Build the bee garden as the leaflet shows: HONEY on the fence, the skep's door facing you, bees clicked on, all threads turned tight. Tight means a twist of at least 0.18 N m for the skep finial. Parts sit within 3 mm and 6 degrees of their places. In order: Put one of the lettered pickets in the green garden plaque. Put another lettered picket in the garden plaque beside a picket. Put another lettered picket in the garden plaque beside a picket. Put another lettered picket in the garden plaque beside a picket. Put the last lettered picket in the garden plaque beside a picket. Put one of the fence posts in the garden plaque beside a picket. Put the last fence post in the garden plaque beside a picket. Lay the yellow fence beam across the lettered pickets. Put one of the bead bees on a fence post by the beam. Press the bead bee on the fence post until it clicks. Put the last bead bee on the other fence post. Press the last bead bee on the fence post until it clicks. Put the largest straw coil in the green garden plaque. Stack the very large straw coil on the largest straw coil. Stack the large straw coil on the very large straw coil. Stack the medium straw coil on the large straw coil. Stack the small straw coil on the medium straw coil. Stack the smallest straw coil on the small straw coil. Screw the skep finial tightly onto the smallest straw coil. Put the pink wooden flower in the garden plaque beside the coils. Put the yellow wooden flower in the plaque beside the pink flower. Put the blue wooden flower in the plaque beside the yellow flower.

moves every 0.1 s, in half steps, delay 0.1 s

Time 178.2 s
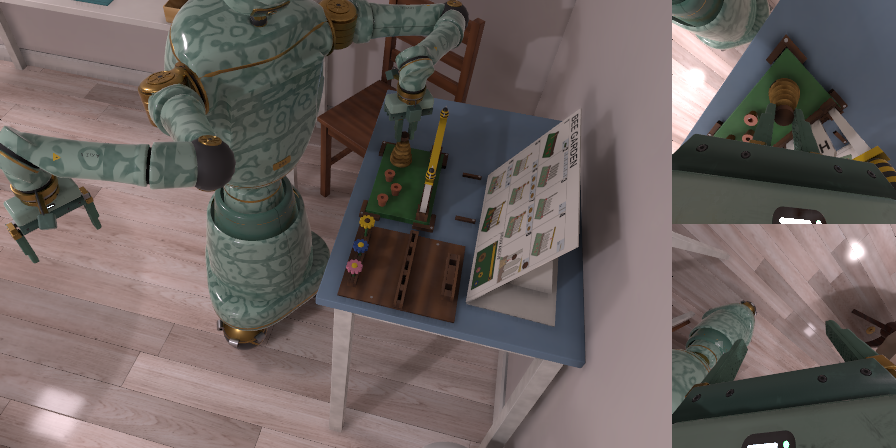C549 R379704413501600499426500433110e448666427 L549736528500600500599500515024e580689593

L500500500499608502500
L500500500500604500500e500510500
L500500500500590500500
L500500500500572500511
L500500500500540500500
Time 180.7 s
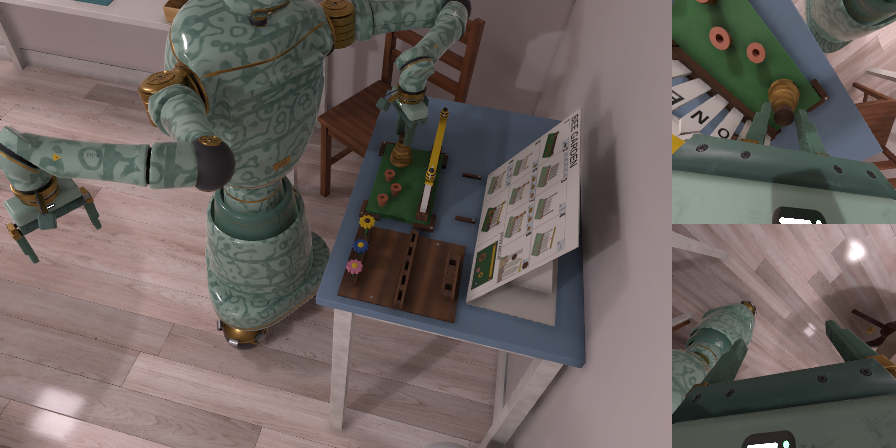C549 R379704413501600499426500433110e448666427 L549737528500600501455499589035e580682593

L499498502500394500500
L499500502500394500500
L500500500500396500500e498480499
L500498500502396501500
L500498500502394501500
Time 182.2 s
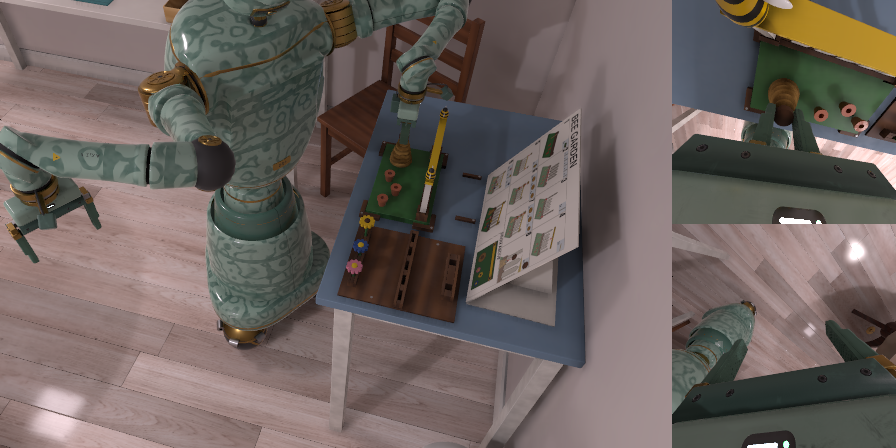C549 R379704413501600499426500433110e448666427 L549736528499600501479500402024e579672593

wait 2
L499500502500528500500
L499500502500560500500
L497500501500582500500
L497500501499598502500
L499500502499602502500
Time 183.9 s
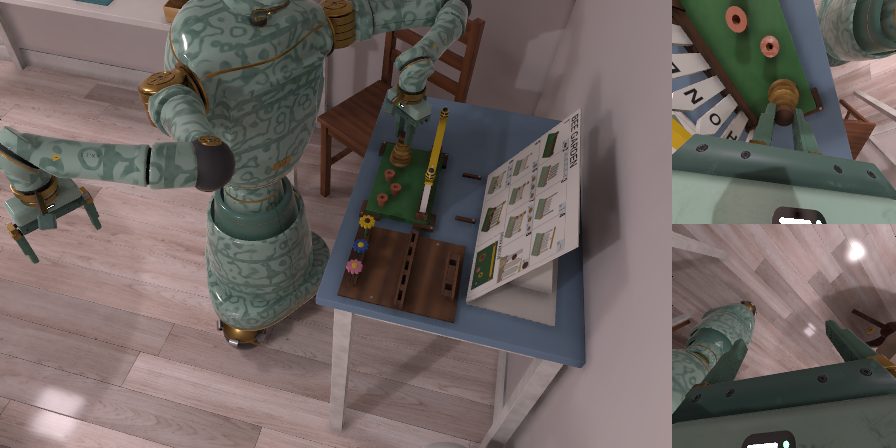C549 R379704413501600499426500433110e448666427 L549736528500600501449499586024e580681593

L502500501498604499500
L502500501498604499500
L502500501500604500500
L503500499499602502500
L501500498497604501500
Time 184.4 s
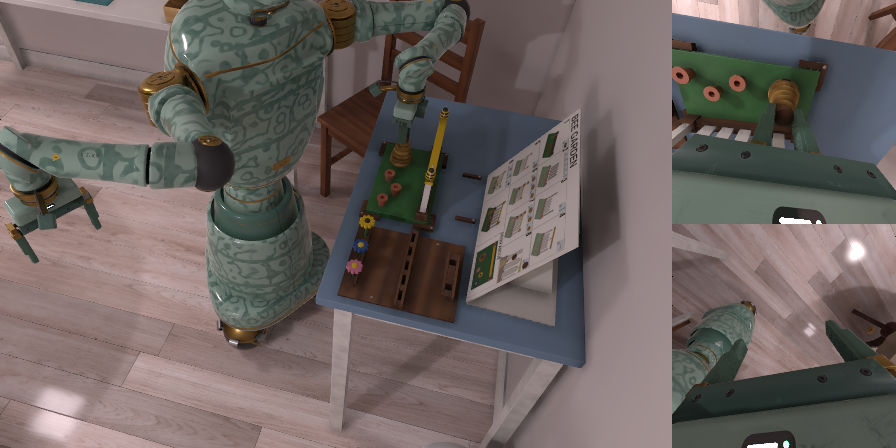C549 R379704413501600499426500433110e448666427 L549736528500600501544499590024e580685593

L501500498498604499500
L501500498498602499500
L501500498498602499500
L501500498497604501500
L501500498497604501500
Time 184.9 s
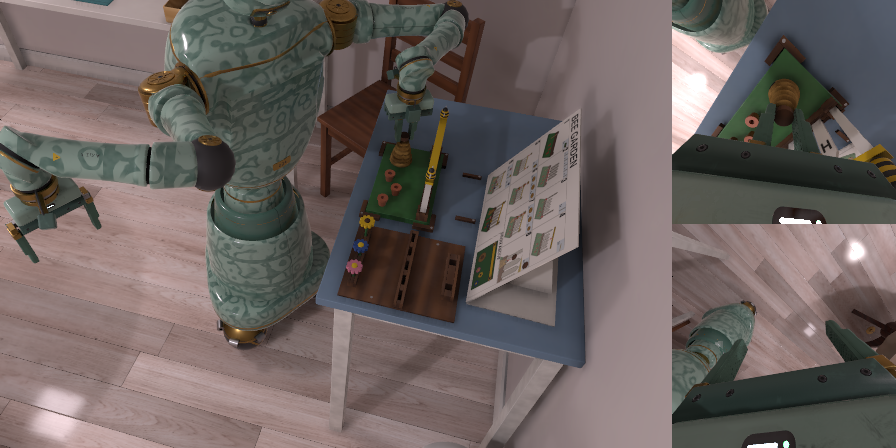C549 R379704413501600499426500433110e448666427 L549737528500600500599500511024e580690593

L501500498500602500500
L500500500500588500500
L500500500500568500511e500504500
L500500500500538500500
hold
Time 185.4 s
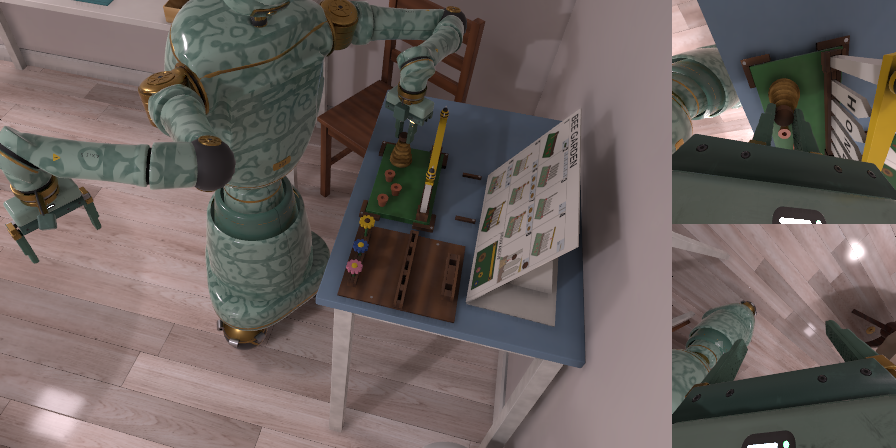C549 R379704413501600499426500433110e448666427 L549737528499600500573501432030e580693593

L498498499499502502500
L498498499500496500500
L499500502500470500500
L499500502500442500500
L499498502500418500500
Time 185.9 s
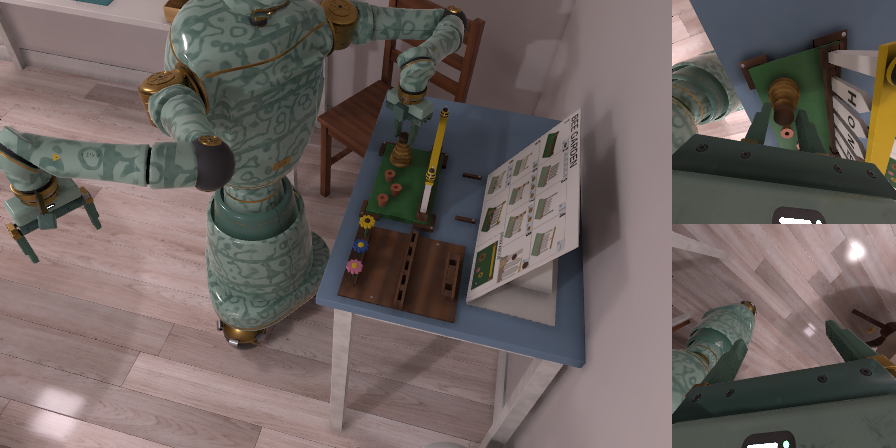C549 R379704413501600499426500433110e448666427 L549737528499600500575501434035e580693593

L499498502500402500500
L499500502500396500500
L500500500500396500500
L500498500500396500500
L499498502500394500500
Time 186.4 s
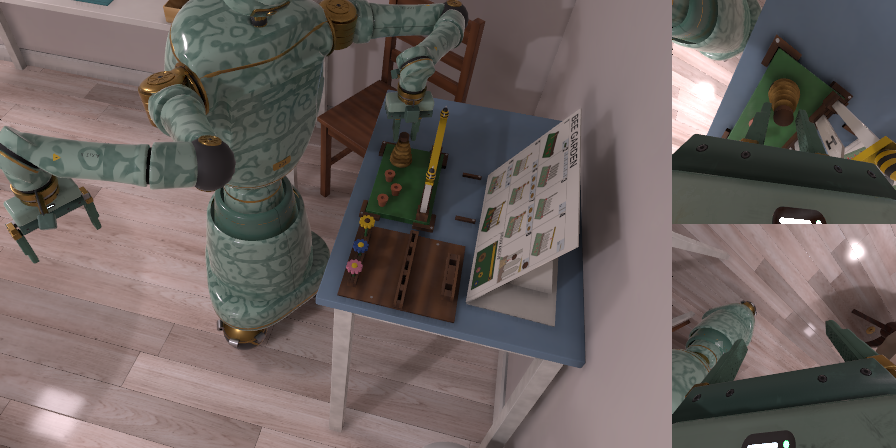C549 R379704413501600499426500433110e448666427 L549737528500600500598500519035e580689593

L499500502500394500500
L497500501502396501500
L500498500502394501500
L500498500500396500500
L499500502501396498500
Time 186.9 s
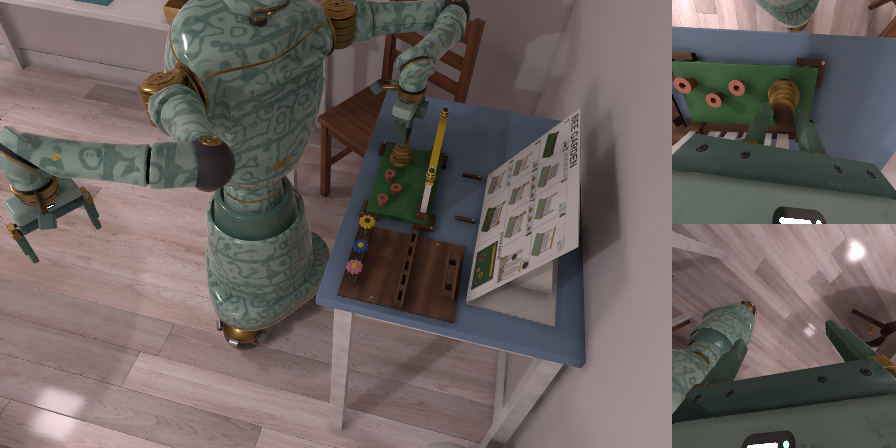C549 R379704413501600499426500433110e448666427 L549737528500600501535500594035e580685593

L499500502500394500500
L498498499500394500500
L498498499502396501500
L500498500502396501500
L500500500500394500500
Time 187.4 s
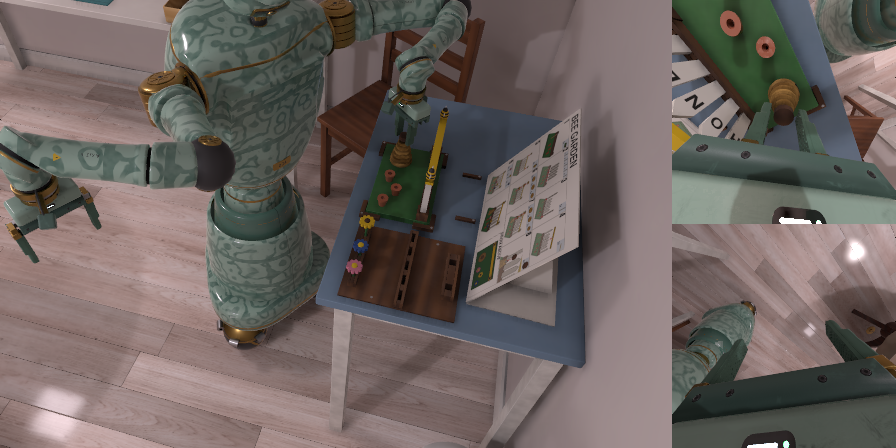C549 R379704413501600499426500433110e448666427 L549737528500600501439499579035e580681593

L499500502500394500500
L499498502500396500500e497478501
L500498500500396500500
L500498500500394500500
L500500500500396500500
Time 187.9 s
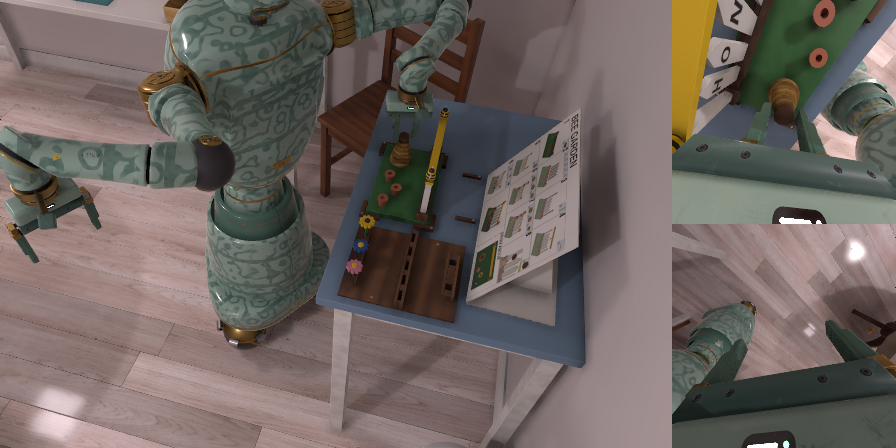C549 R379704413501600499426500433110e448666427 L549737528499600501401499490035e580676593

L500500500500396500500
L500498500500394500500
L500498500499398502500
L499500502499410502500
L499500502500430500484
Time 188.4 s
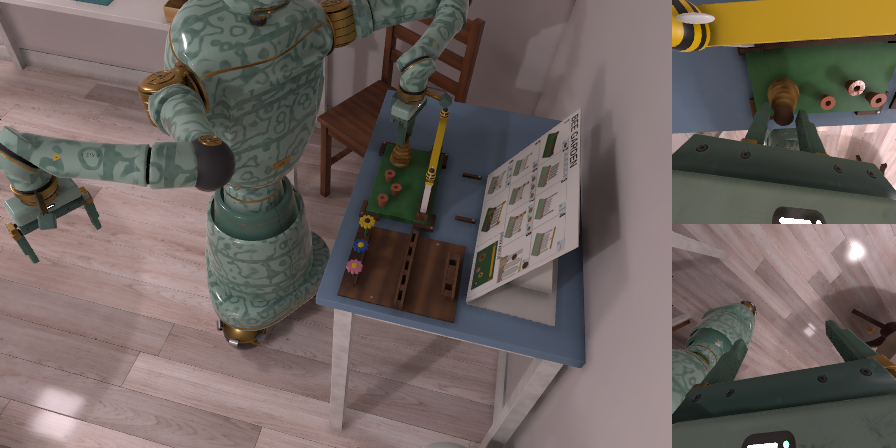C549 R379704413501600499426500433110e448666427 L549737528499600500455500410035e579673593

L500498500500460500500
hold
hold
L500498500500500500492
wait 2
L500498500500530500500
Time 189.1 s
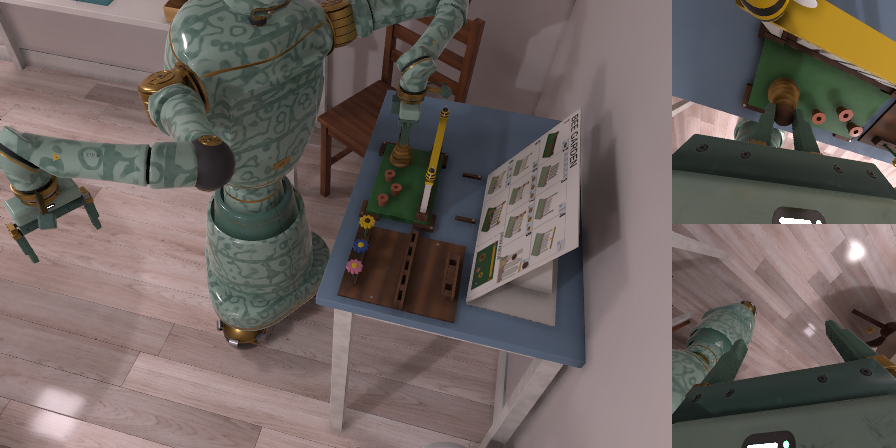C549 R379704413501600499426500433110e448666427 L549737528499600500488500401025e579672593

L500498500500564500500
L500498500500586500500
L500498500500600500500
L499498502498604499500
L499498502498606499500
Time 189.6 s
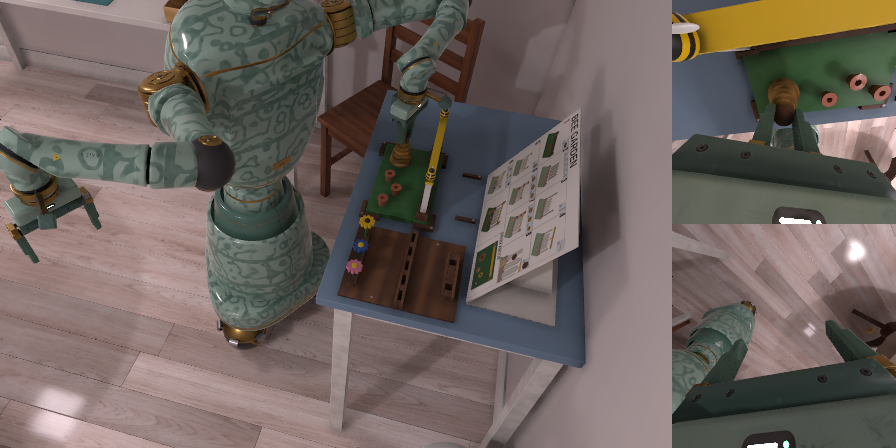C549 R379704413501600499426500433110e448666427 L549737528498600501433500426025e580675593

L499498502500608500500
L497498501500606500500
L497498501500606500500
L499498502500606500500
L499498502500606500500e502508501
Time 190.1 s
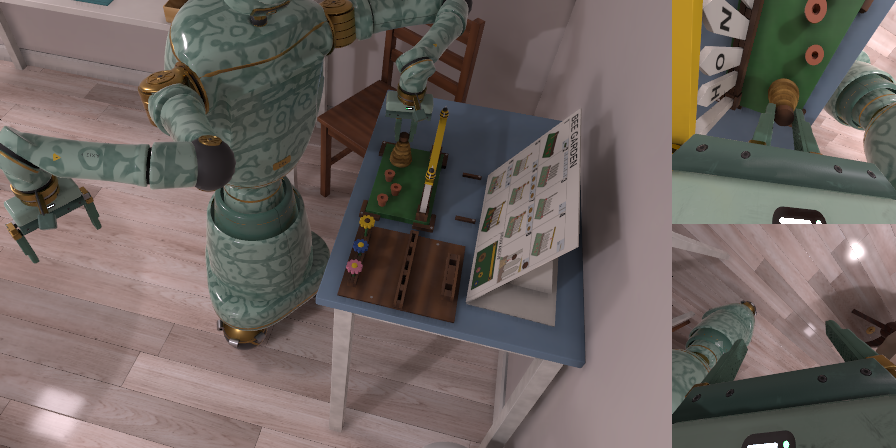C549 R379704413501600499426500433110e448666427 L549737528499600501402499520025e580679593

L499498502500608500500
L500498500500608500500
L500498500500608500500
L499498502498606499500
L499498502498606499500
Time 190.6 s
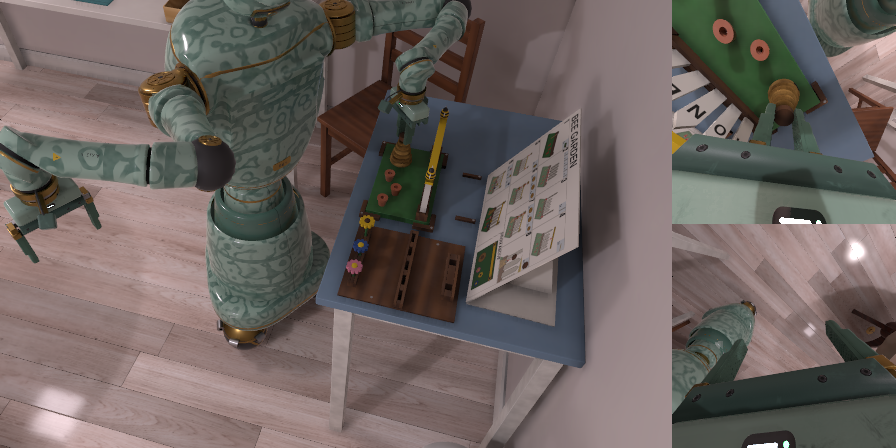C549 R379704413501600499426500433110e448666427 L549737528500600501466499594025e580682592

L500498500500606500500
L500498500500606500500
L500498500500606500500
L500498500500608500500
L500498500499606502500e498508503
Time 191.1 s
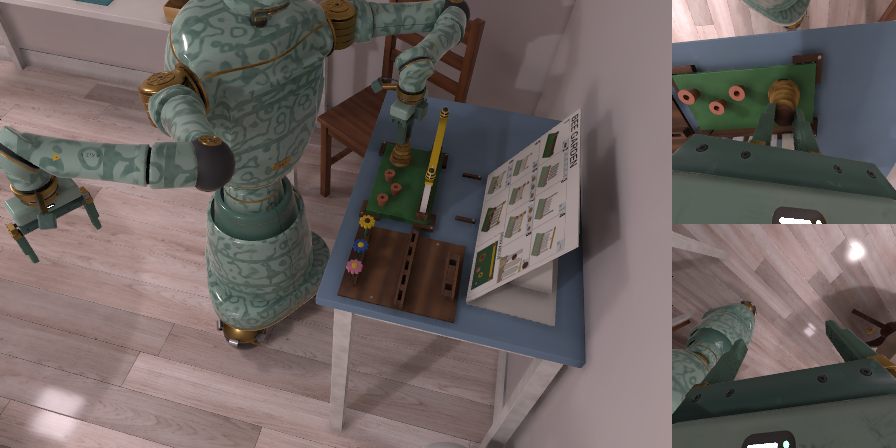C549 R379704413501600499426500433110e448666427 L549737528500600501563499577025e580686593

L500498500500606500500
L500500500498608499500
L500500500497606501500
L500498500499606502500
L500498500500604500500
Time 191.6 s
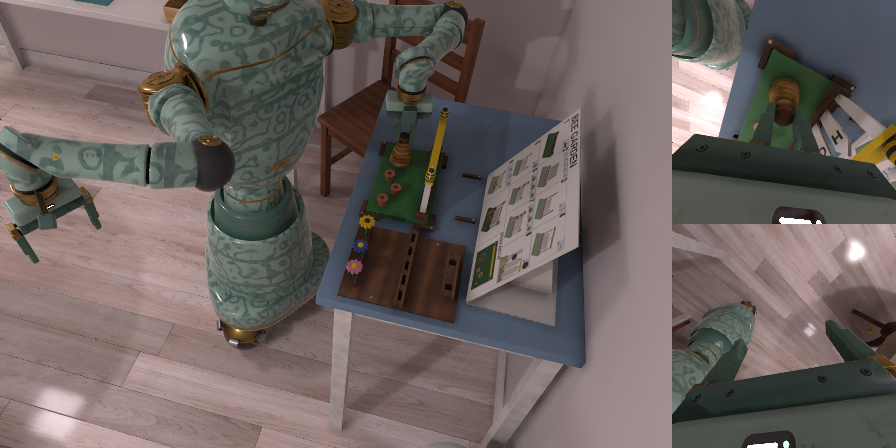C549 R379704413501600499426500433110e448666427 L549737528500600500599500486025e580690593

L500498500500592500500
L500498500500572500510
L500498500500540500500
hold
L499500502500502500500
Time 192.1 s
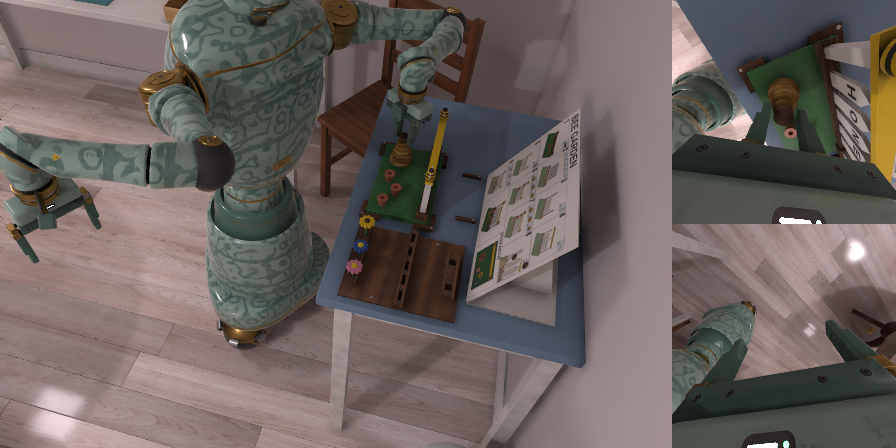C549 R379704413501600499426500433110e448666427 L549737528499600500563500422035e580694593

L499500502500496500500
L500500500500470500500
L500498500500442500500
L499498502500420500500
L499500502500406500500
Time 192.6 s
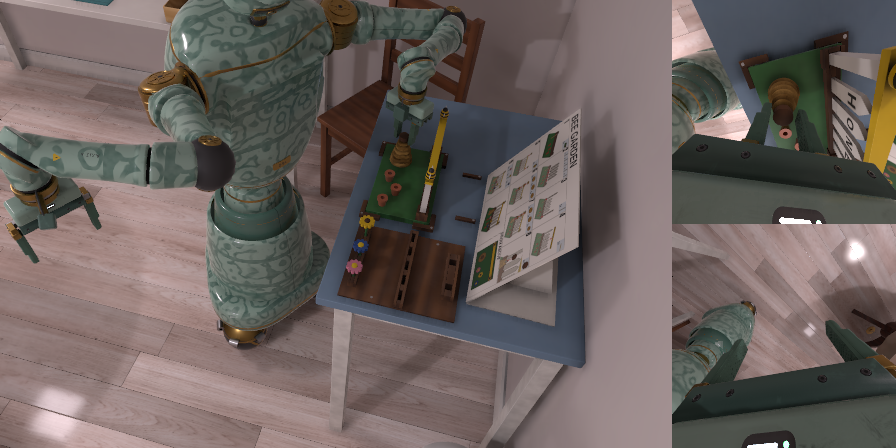C549 R379704413501600499426500433110e448666427 L549737528499600500578501438035e580693593

L499500502500400500500
L499498502500400500500
L497498501500398500500
L499500502500398500500
L500500500500400500500
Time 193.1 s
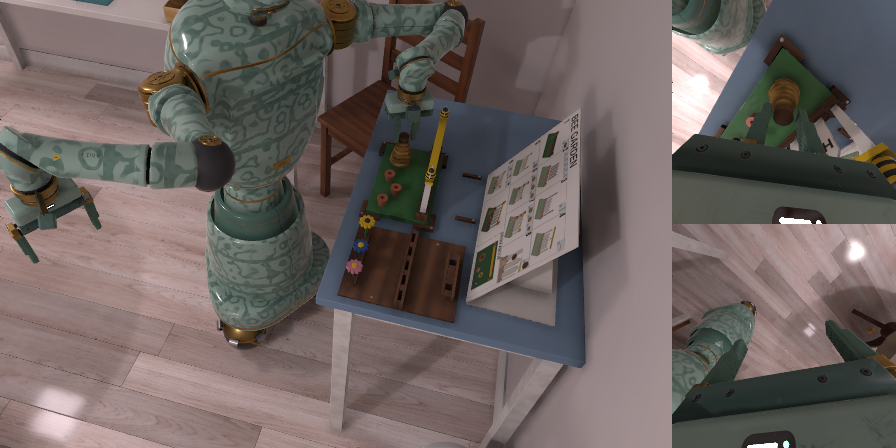C549 R379704413501600499426500433110e448666427 L549737528500600500596500528035e580688593

L500498500502400501500
L497498501502398501500
L499500502500398500500
L500500500500398500500
L500498500500400500500
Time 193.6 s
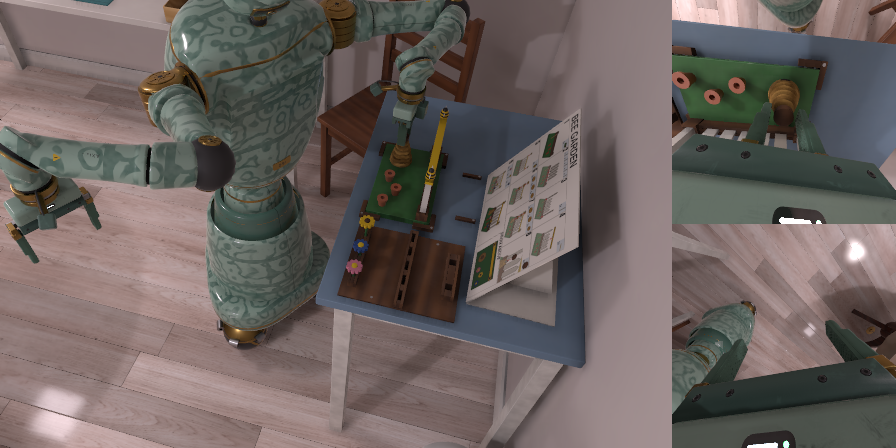C549 R379704413501600499426500433110e448666427 L549737528500600500530500595035e580685593

L498498499500400500500
L497498501502398501500
L499498502502398501500
L500500500500400500500e500482500
L500500500500400500500
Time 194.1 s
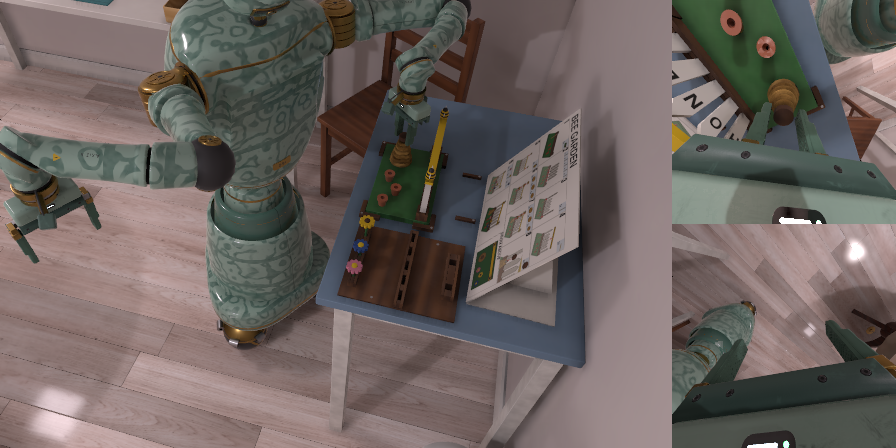C549 R379704413501600499426500433110e448666427 L549737528499600501438499578035e580681593

L500498500500398500500
L500498500502398501500
L499500502502398501500
L500500500500400500500
L500498500500400500500
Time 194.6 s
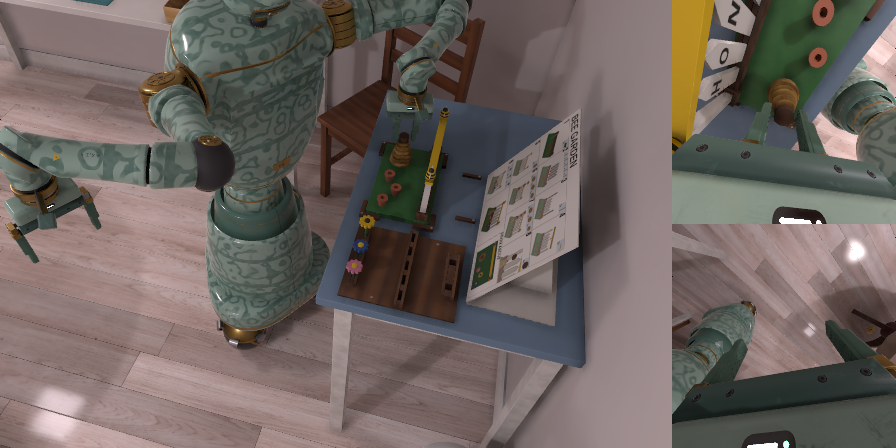C549 R379704413501600499426500433110e448666427 L549737528499600501400499491035e580677593

L499498502500398500500
L500498500500402500500
L500500500500414500500
L499500502500432500465
L499498502500460500500
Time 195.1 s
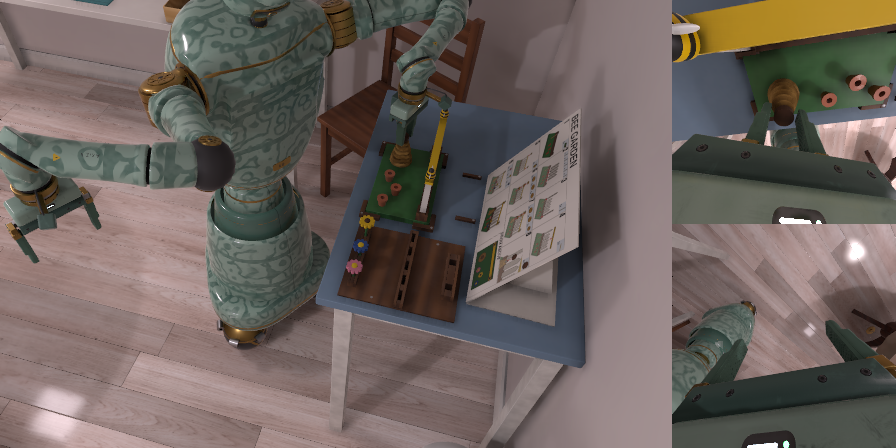C549 R379704413501600499426500433110e448666427 L549737528499600500447500416035e580674593

hold
hold
hold
hold
L500498500500528500500
L500498500500556500500
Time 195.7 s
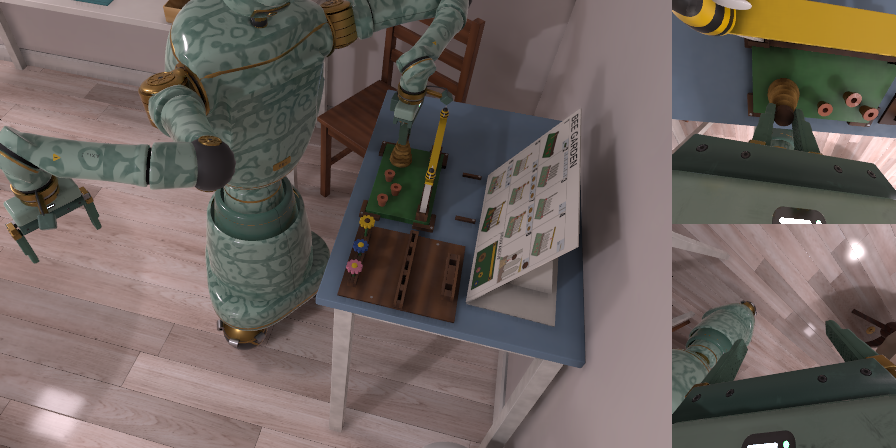C549 R379704413501600499426500433110e448666427 L549737528499600500462500407025e579674593

L500498500500576500500e501504498
L499498502500590500500
L499500502500596500500
L499498502500596500500
L499498502500596500500
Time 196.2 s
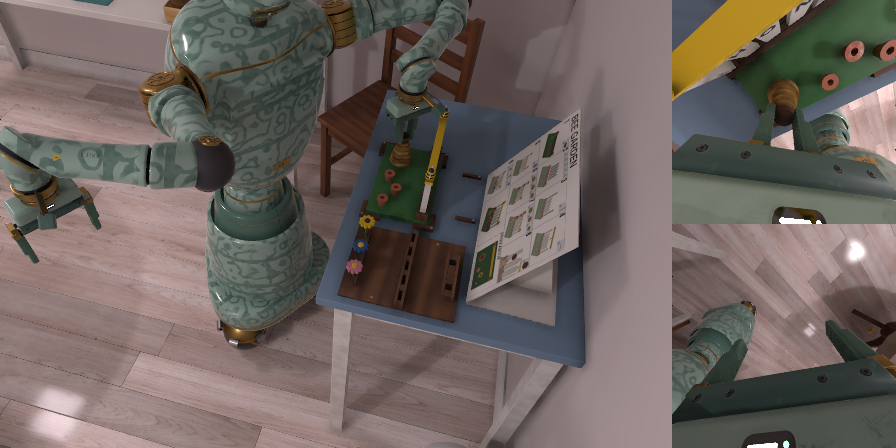C549 R379704413501600499426500433110e448666427 L549737528499600501410499457025e580676593

L499500502500596500500
L500498500500596500500
L500498500500596500500
L500500500498596499500
L499500502498598499500
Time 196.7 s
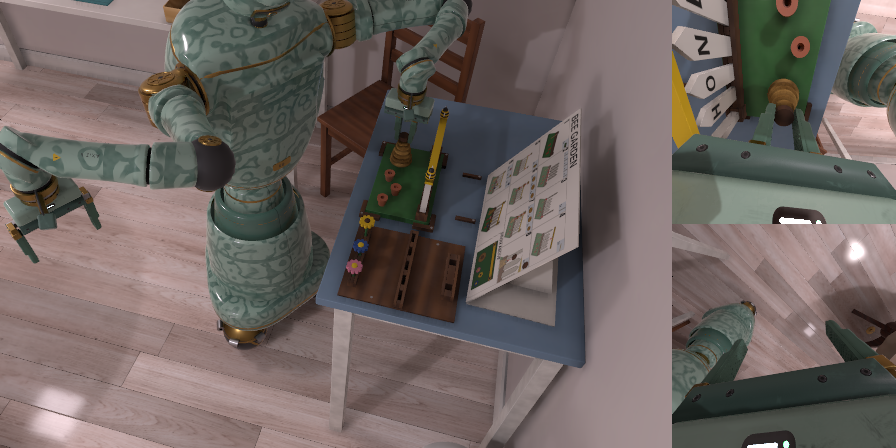C549 R379704413501600499426500433110e448666427 L549737528499600502411499546025e580679592

L500498500500596500500
L500498500500596500500
L500500500498596499500e499506502
L500500500498592499500
L502498501500578500500
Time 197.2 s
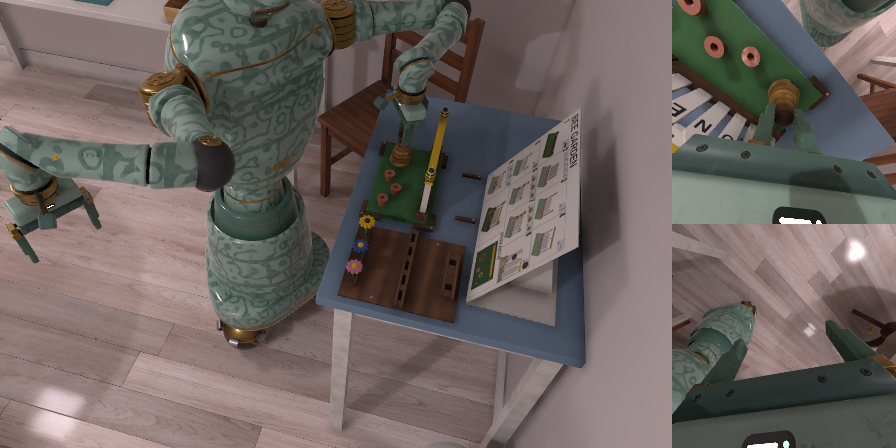C549 R379704413501600499426500433110e448666427 L549737528500600501485499599025e580683593

L502498501500562500500
L500500500498556499500
L500500500498558499500
L500500500499558502500
L500498500499558502500
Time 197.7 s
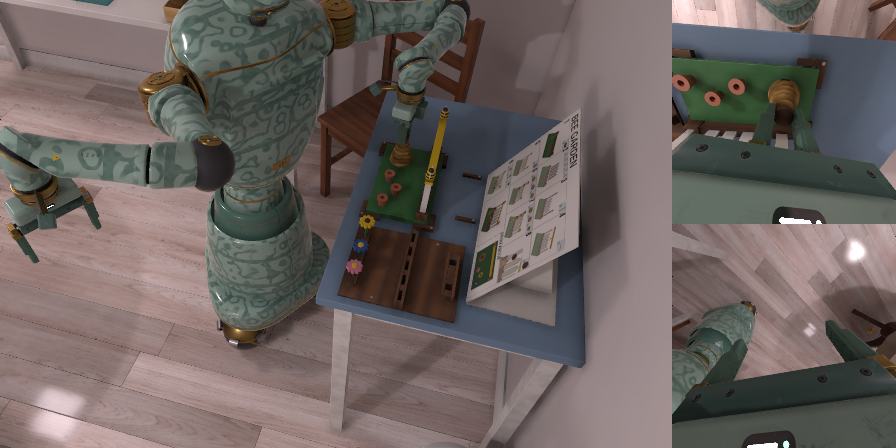C549 R379704413501600499426500433110e448666427 L549737528501600501547499588025e580685593

L502498501498560499500
L500500500498560499500
L500500500500560500500
L500500500500560500500
L500500500499558502500
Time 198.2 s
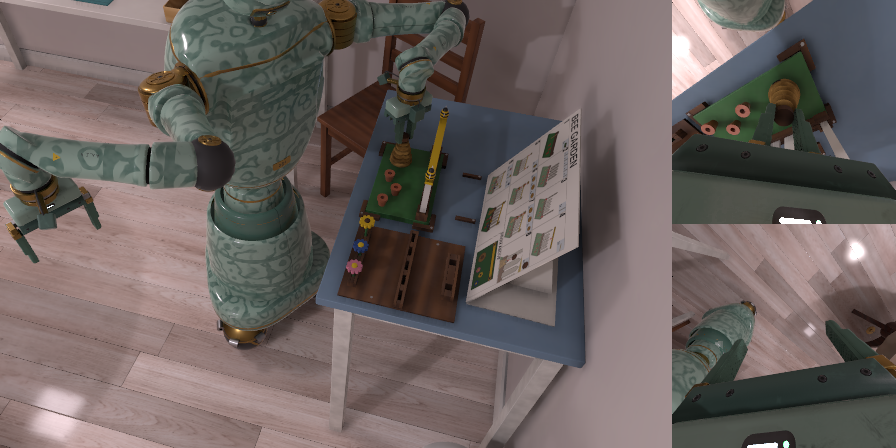C549 R379704413501600499426500433110e448666427 L549737528500600500588500548025e580687593

L500500500499556502500
L500498500500544500500
L500500500500498500500
hold
hold
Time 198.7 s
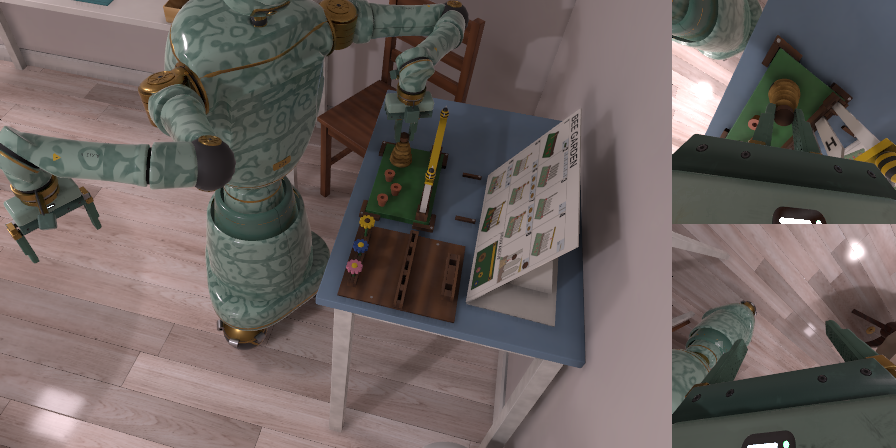C549 R379704413501600499426500433110e448666427 L549737528500600500599500515025e580689593

hold
hold
L499500502500516500500
L499500502500532500500
L500500500500540500500
L500500500500538500500
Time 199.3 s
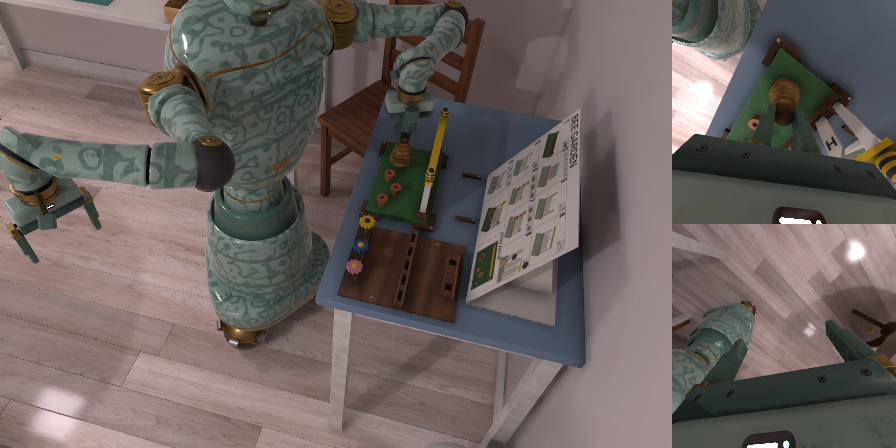C549 R379704413501600499426500433110e448666427 L549737528500600500600500508024e580689593

L500500500500524500500
hold
hold
L499500502500504500518
hold
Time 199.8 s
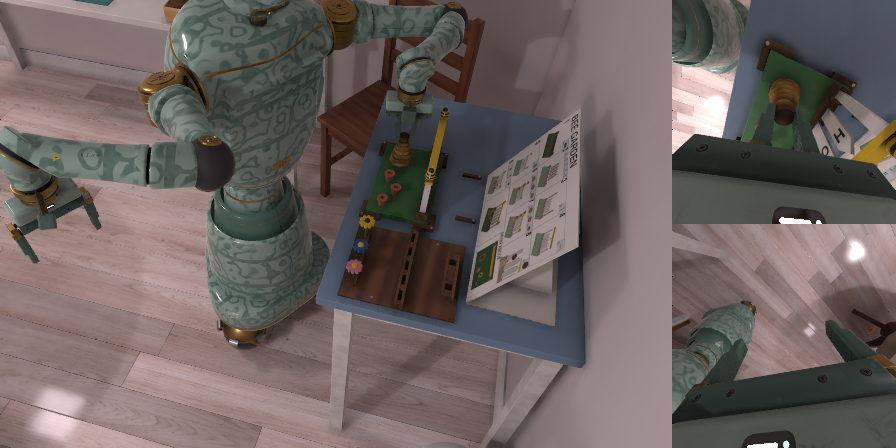C549 R379704413501600499426500433110e448666427 L549737528500600500600500491024e580690593

hold
L500498500
L500496500
L500482500
L497468494
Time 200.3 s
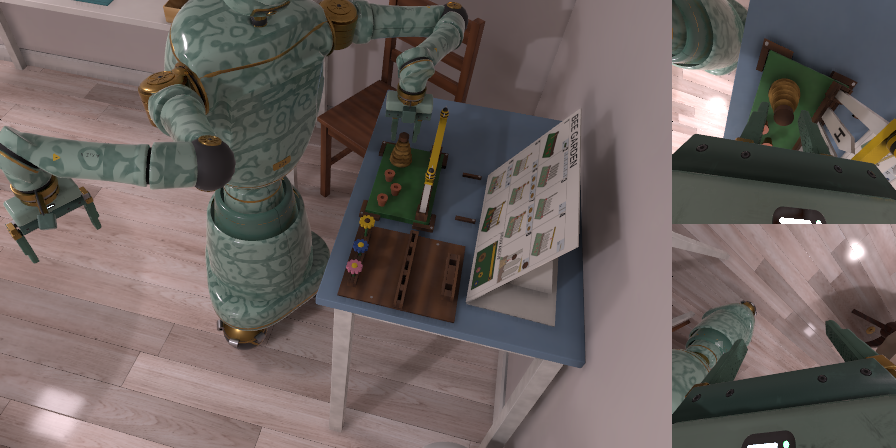C549 R379704413501600499426500433110e448666427 L549737528500600500599500489042e580690593

L490454476500496500500
L483448453500492500504
L473464422500490500500
L465486400500486500503
L461496391500484500500
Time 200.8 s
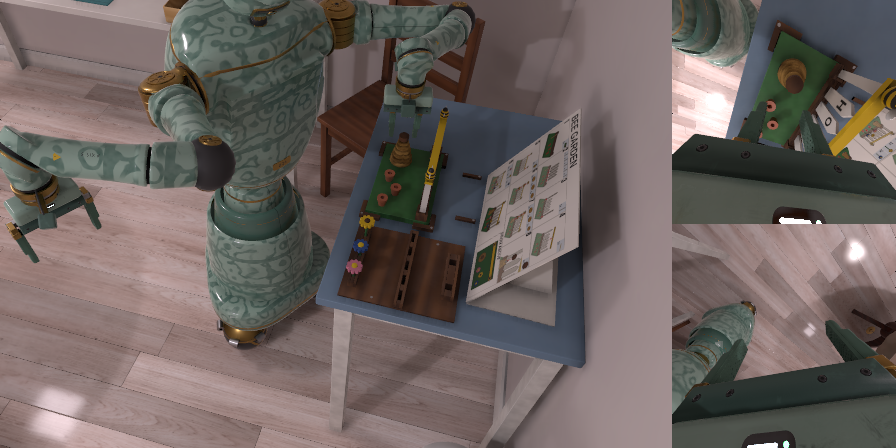C549 R379704413501600499426500433110e448666427 L545726518500600500600500494046e582684578

L460498388500484500504
L458498387497484501500
L458500387497484501500
L460502388498484499500
L460500388498484499503
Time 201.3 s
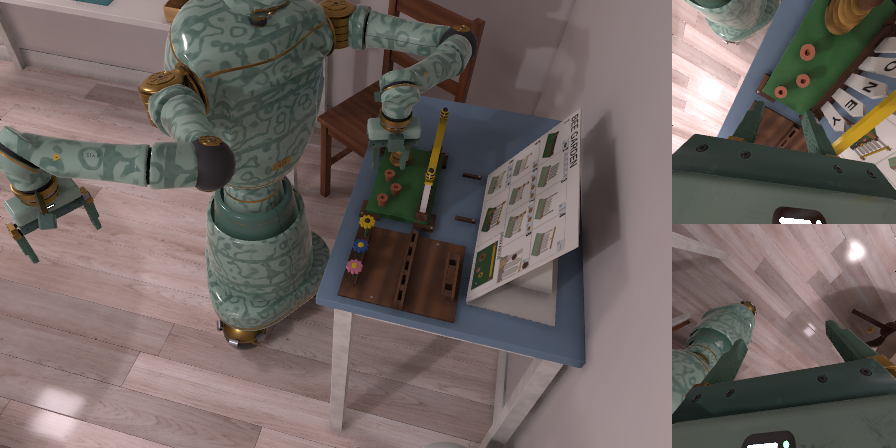C549 R379704413500600499426500433110e448666427 L534726487500600501600500509053e575681545

L460500388496484500500
L460500388496484500500
L460502388497484501500
L460502388497484501500
L462508393496484500500
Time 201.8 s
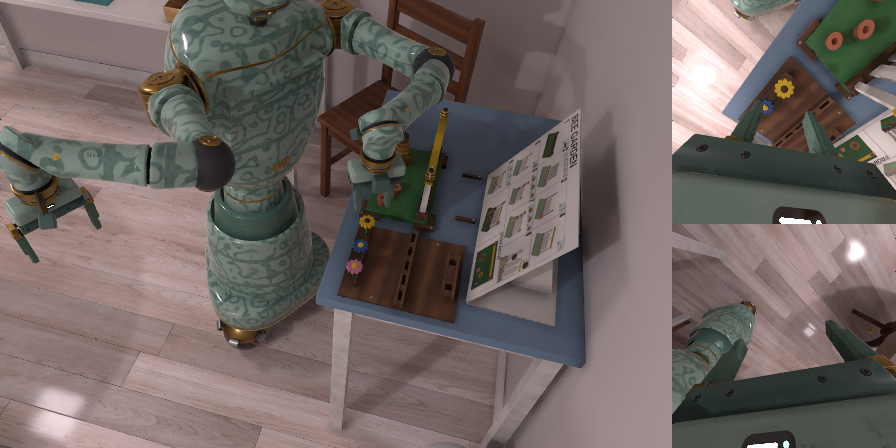C549 R379704413500600499426500433110e448666427 L523726455500600502597500525056e556679518

L467518403497486498500
L477536432497490498500
L488550461
L496544482496498500500
L501530494
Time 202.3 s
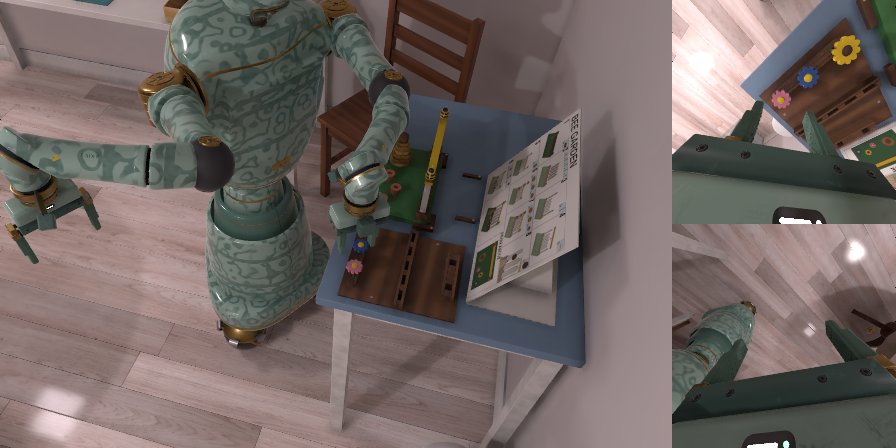C549 R379704413501600499426500433110e448666427 L515733433500600501594500535056e532684503

L501516498
hold
hold
hold
L499506502
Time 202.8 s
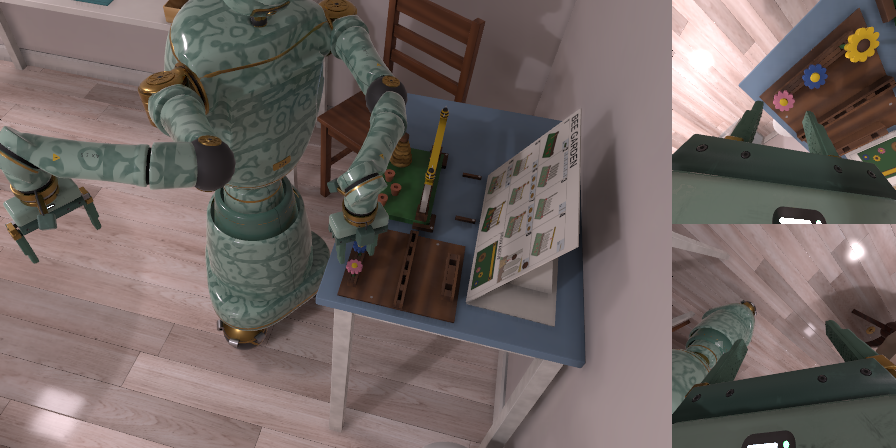C549 R379704413501600499426500433110e448666427 L515737432500600500594500535056e531686503

L499514502
L499524502
L499532502
L499536502
L500534500
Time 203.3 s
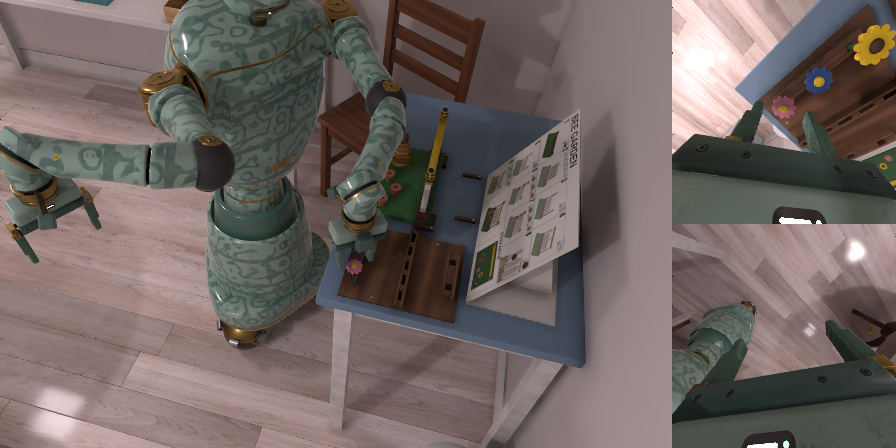C549 R379704413501600499426500433110e448666427 L515743433500600500594500535056e532689503

L500522500
L499512502500500500487
L499506502
hold
hold
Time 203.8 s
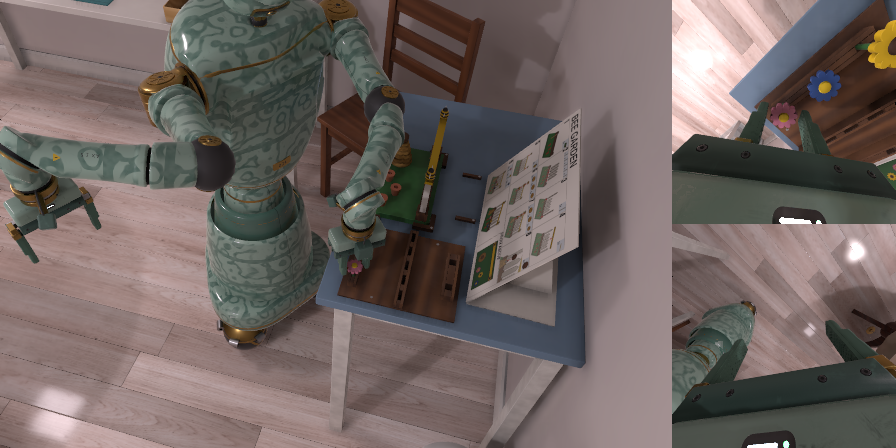C549 R379704413501600499426500433110e448666427 L515748433500600500594500535043e531693503

L500498500500500500460
L500498500500500500460
L499500502500500500490
L499500502500500500490
L500496500500500500490
L500484500
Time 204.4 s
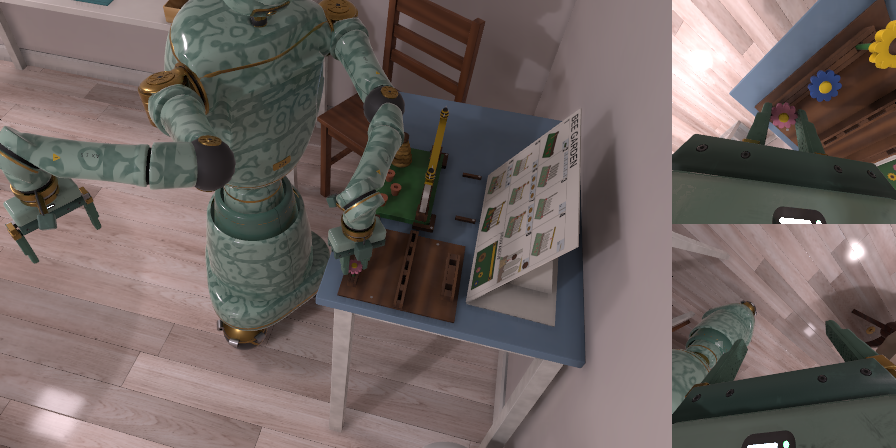C549 R379704413501600499426500433110e448666427 L515748433500600500594500535033e531693503

L501468503
L503448511
L506434522
L516428546e562456528
L523430573
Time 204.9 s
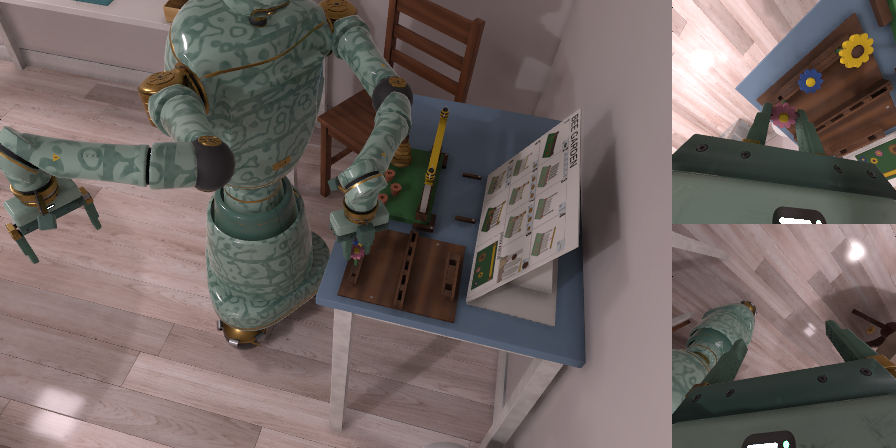C549 R379704413501600500426500433110e448666427 L516736436500600499594500535033e535688505

L532446598
L535466609
L536482615
L536492615
L537500617
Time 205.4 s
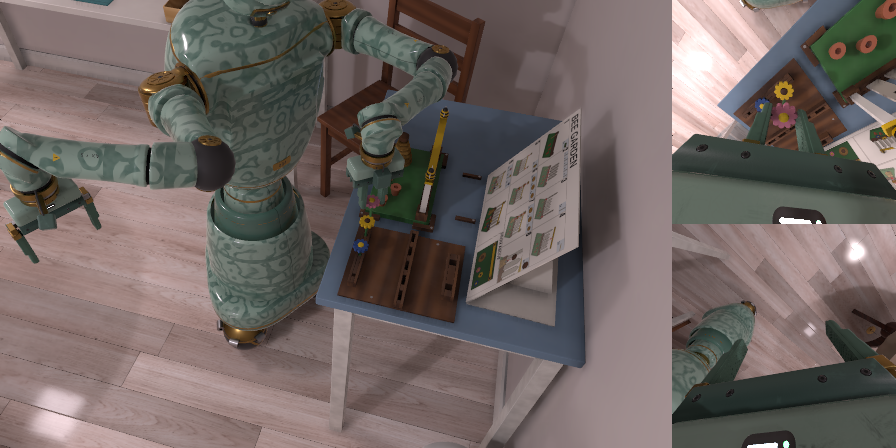C549 R379704413501600500426500433110e448666427 L525725463500600498594500535033e561679523

L537504617
L537506617
L536508615
L534512611
L532518603
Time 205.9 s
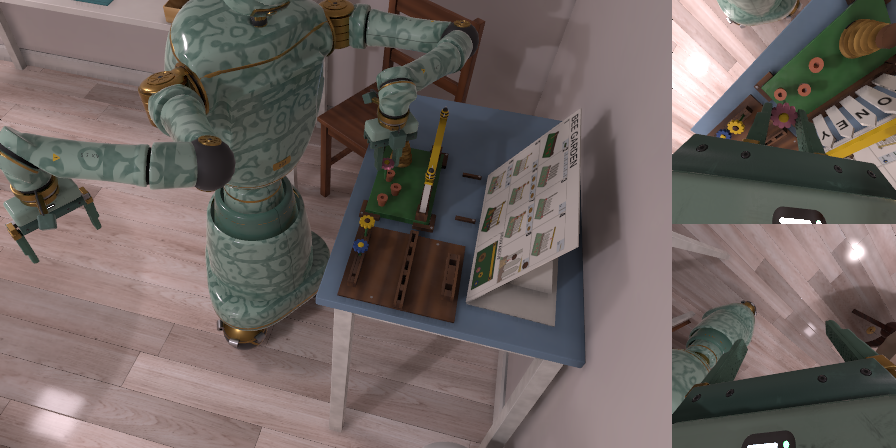C549 R379704413501600500426500433110e448666427 L536727495500600499594501535033e577679550

L523534577
L515548550
L509542526
L501528510
L500514504
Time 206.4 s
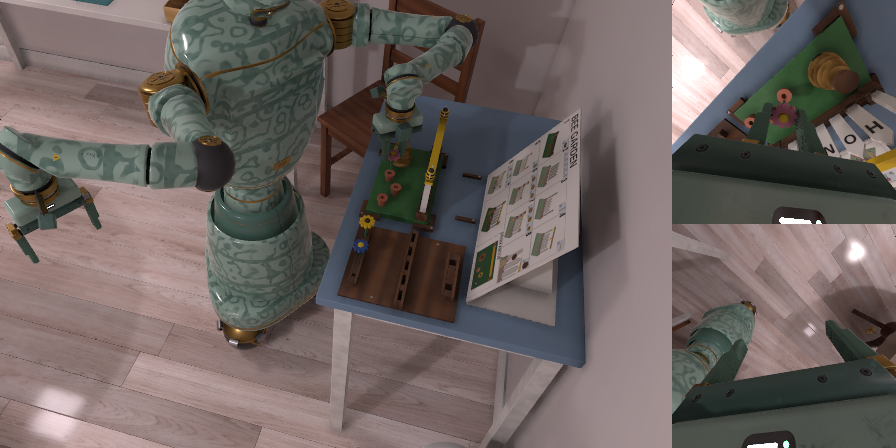C549 R379704413501600499426500433110e448666427 L540736510499600500594500535033e582686569

hold
hold
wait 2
L499502502497500501500
L499506502
L499508502
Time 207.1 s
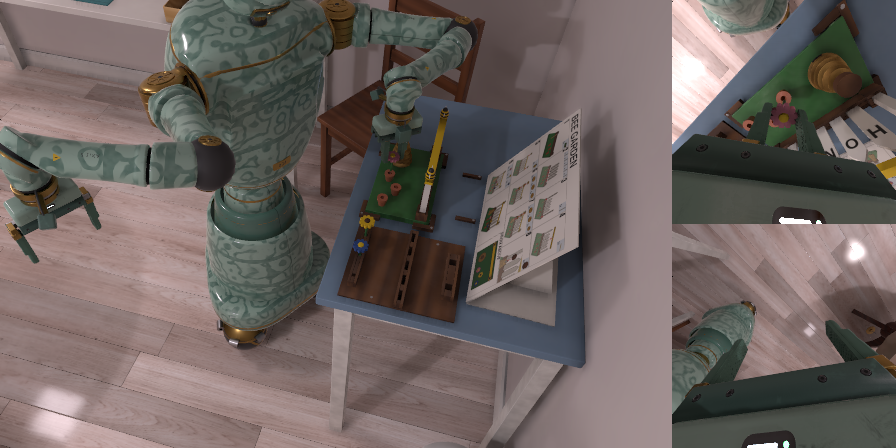C549 R379704413501600499426500433110e448666427 L540738510499600499594501535033e582687570

L498510499
L498510499
L499508502
L499508502
L500510500
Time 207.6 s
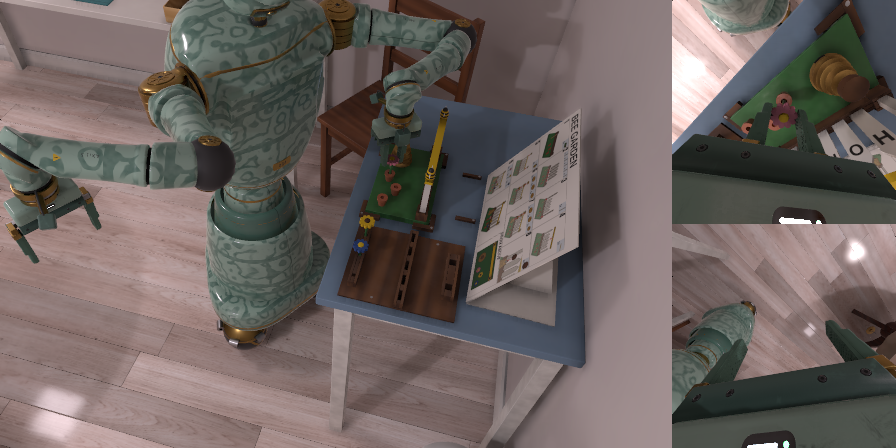C549 R379704413501600499426500433110e448666427 L540740510499600499594501535033e582689570

L500510500
L500508500
L502508501
L502510501
L500510500
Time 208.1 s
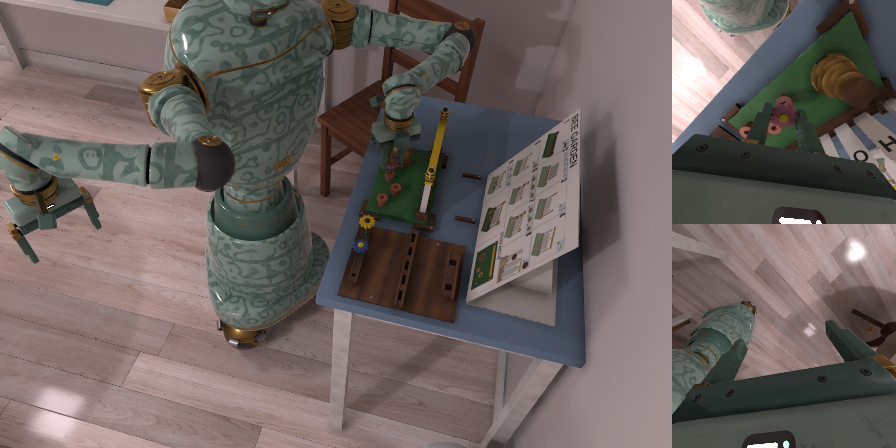C549 R379704413501600499426500433110e448666427 L540743510499600499594501535033e581691570

L500510500
L499508502
L499506502
hold
hold
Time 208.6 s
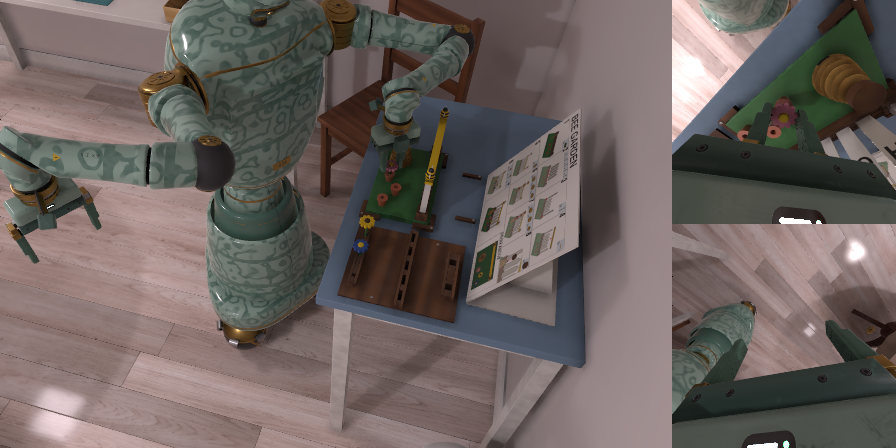C549 R379704413501600499426500433110e448666427 L540745510499600499594501535033e581693570

L500500500
hold
hold
hold
L499500502500500500517
hold
